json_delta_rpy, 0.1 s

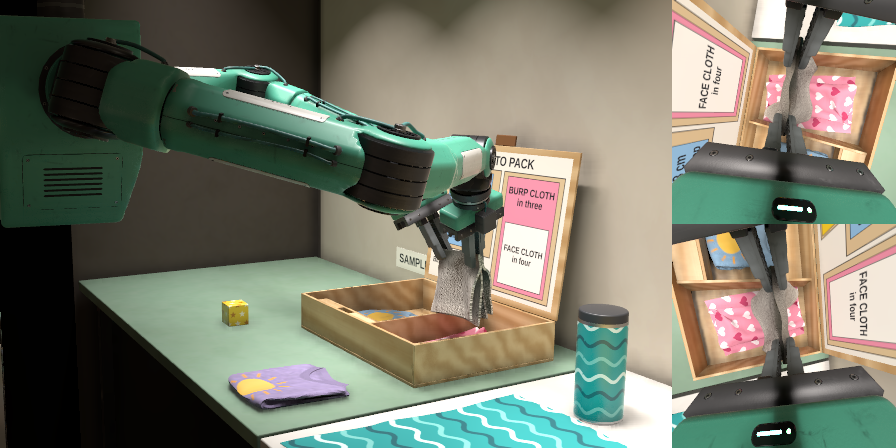R 737 -135 195, 27 32 -91, 93 16 33, 9. L 725 -45 192, 36 -31 -88, -93 -14 -34, 8. Base. Camera -74 -1432 493, 38 91 -15, 92 -39 0

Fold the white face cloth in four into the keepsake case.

{"right": {"grip": 0.04}, "left": {"grip": 0.04}}
